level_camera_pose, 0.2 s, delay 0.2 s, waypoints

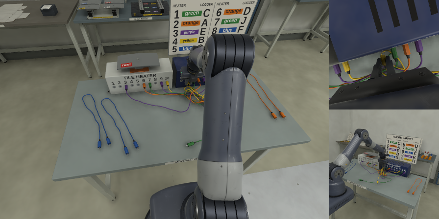R 138 585 681, -5 95 31, 99 0 15, 13. Base. Head -9 50. Camera 648, 1 77 64, 100 -1 0
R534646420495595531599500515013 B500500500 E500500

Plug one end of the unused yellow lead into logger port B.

R534646423496595532599500515000
